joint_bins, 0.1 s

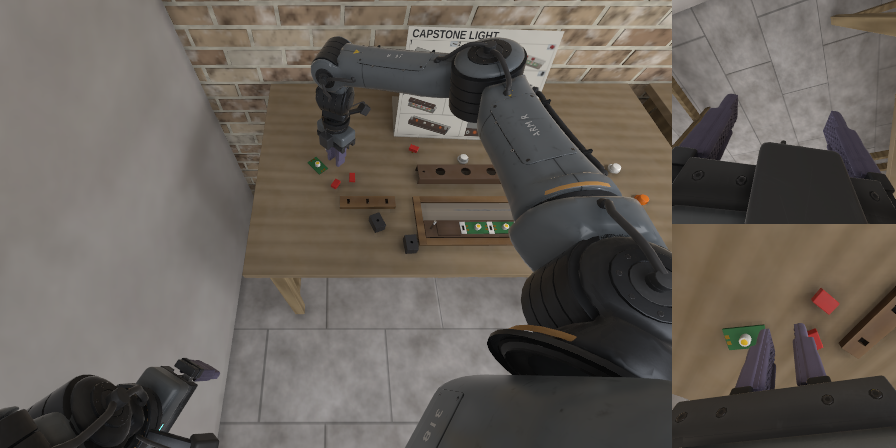R joints 85 54 -102 65 -75 4 20, 536 -481 911, -1 0 -100, -99 12 1, 23. L joints 140 21 -132 134 -45 21 -155, 340 120 1077, 0 0 -100, 20 -98 0, 94. Torso joints 455. Base. Head -52 63. Camera 199 -50 1568, 28 -36 -89, -79 -62 0

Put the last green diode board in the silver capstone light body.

128 113 122 105 129 136 128 62 128 128 128 128 128 128 128 255 129 128 128 128 128 128
